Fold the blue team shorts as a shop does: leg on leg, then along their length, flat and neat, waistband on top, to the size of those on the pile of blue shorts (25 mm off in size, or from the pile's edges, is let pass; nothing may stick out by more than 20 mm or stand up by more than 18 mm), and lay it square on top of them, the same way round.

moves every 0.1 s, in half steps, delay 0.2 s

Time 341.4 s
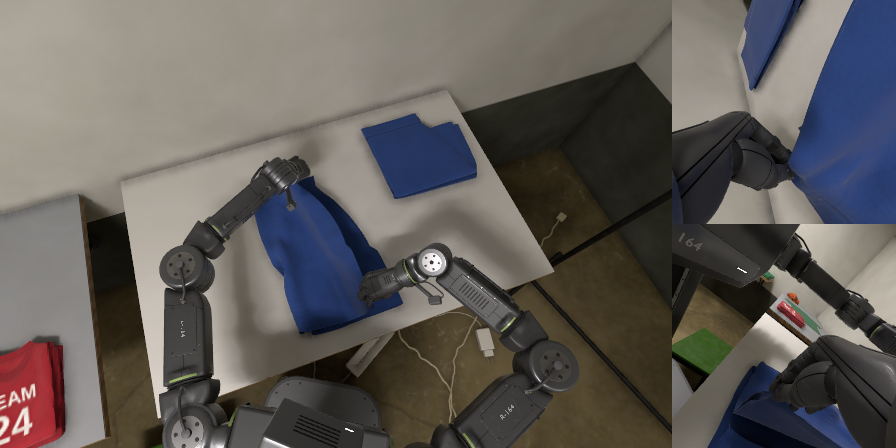C567 R523742302472595485408469476000t511538605i518542605m503543606r489538602l476540592e603706261 L471750392461589525423484439000t510463604i518458605m503461606r489462602l476460592e422706310

R540540512498500507500e502522496 L522524504498494504500
R540538512497498506500e500520497 L521524505498496504500
R539540510500500506500e500520497 L519524507498496504500
R536540510500500506500e500518497 L518526505498496504500
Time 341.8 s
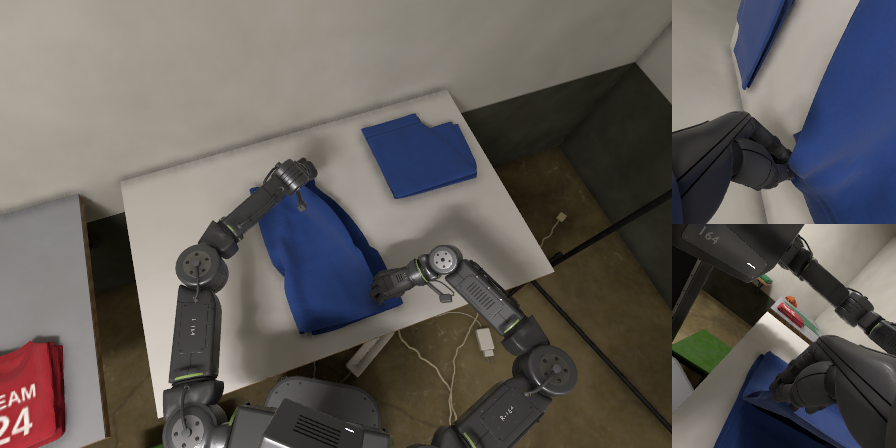C567 R531750305467593483410464476000t511538605i518541605m503543606r489538602l476540592e604711258 L476755394457587523425480436000t510463604i518458605m503461606r489462602l476460592e431708311

R535538509500500506500 L517524504498496504500
R532536509497498506500 L515522502500496503500
R526534508 L514520501500496503500
R522530507498500504500 L511518501500496503500
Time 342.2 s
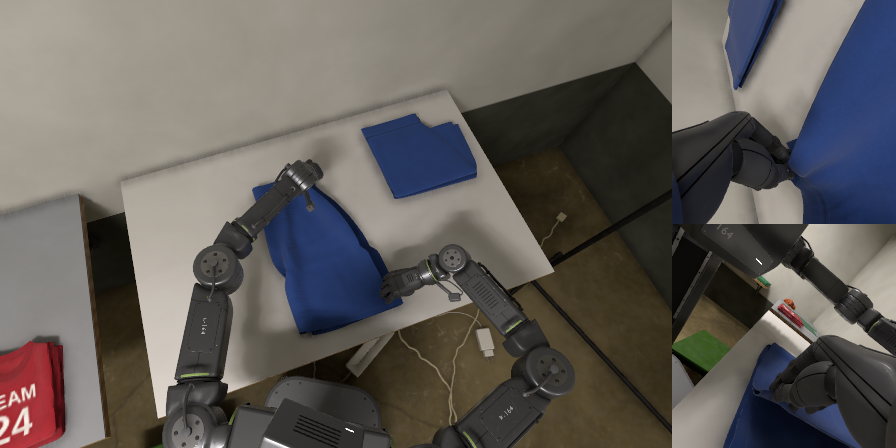C567 R538757307464592483411460476000t511538605i518541605m503543606r489539603l476540592e604715257 L480760395455587521428478435000t510463604i518458605m503461606r489462602l476460592e439710311

R518524505 L508514500500498503500
R515518502500500503500 L506510500500498503500
R510514502500500503500 L504508499
R506510500 L503506497
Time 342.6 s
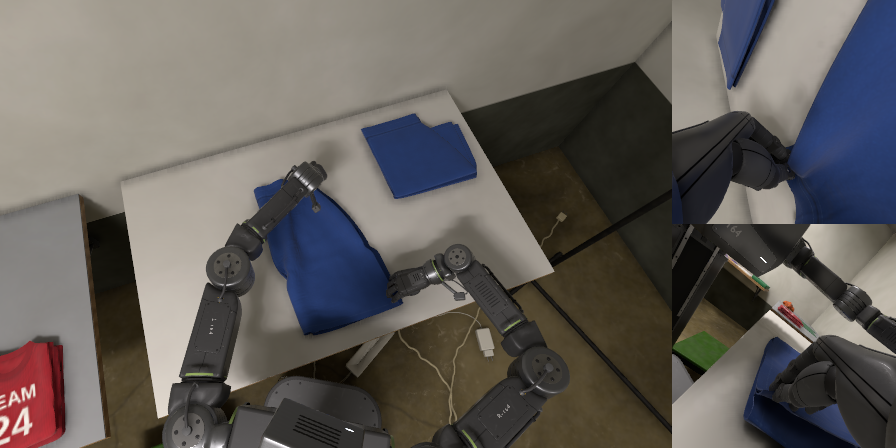C567 R541762309462591482412458477000t511538604i518541605m503543606r489539603l476540592e604717258 L481763396453586520429476434000t510463604i518458605m503461606r489462602l476460592e444711311

R503506500
hold
hold
hold
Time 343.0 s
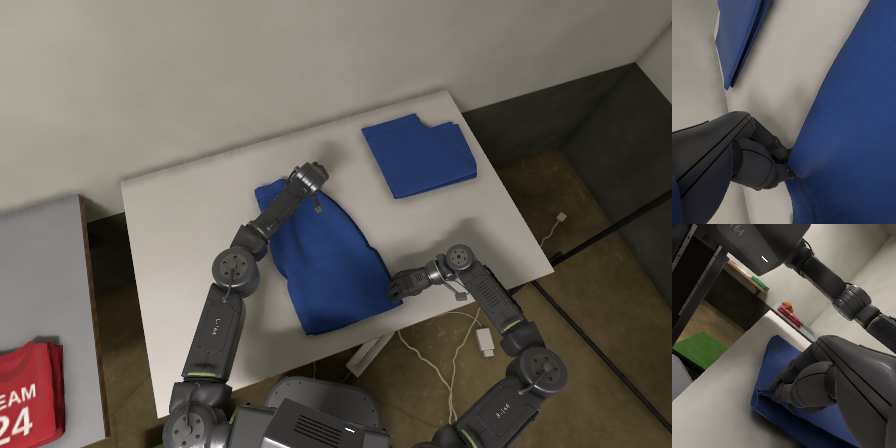C567 R542764309461590481413457477000t511538604i518541605m503543606r489539603l476540592e603719258 L482764396452586519430476433000t510463604i518458605m503461606r489462602l476460592e447712310

hold
hold
R496498498 L494500497
L493500495
hold
L496498496
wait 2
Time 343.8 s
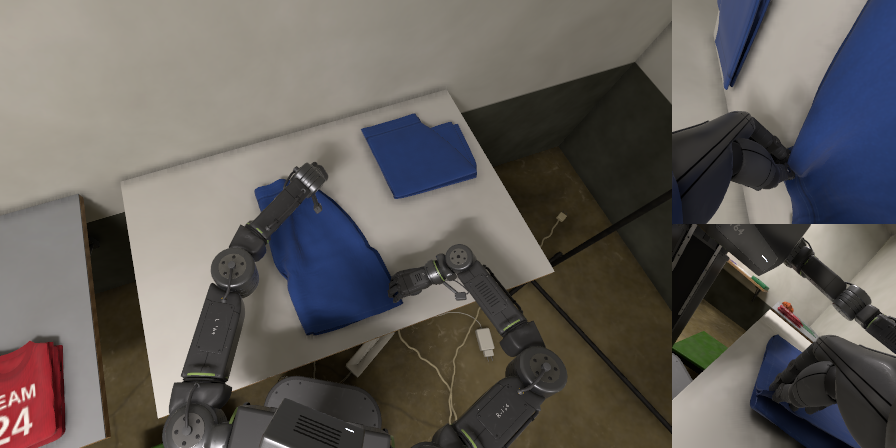C567 R542764309461590482413457476000t511538604i518541605m503543606r489539603l476540592e603719258 L482764396452586519429476433000t510463604i518458605m503461606r489462602l476460592e446712311

L500498497
hold
R501500499 L504500499503500497500
R501500499499500501500 L508500500504500496500
R501500499 L513500502506502495500
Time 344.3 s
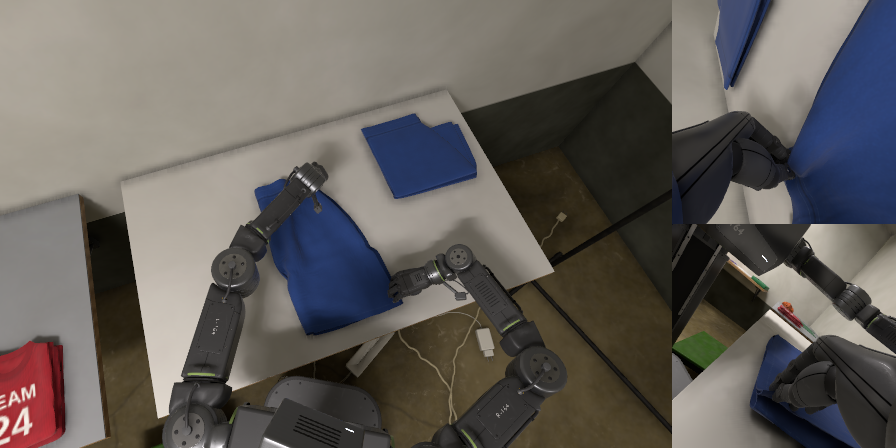C567 R542764309461590482413457476000t511538604i518541605m503543606r489539603l476540592e603719258 L482764396452586519430476433000t510463604i518458605m503461606r489462602l476460592e446712310

R503500497 L515500502506502495500
R503500497 L514500501506502495500
R503500497500498500500 L511500501504502496500
L508498500
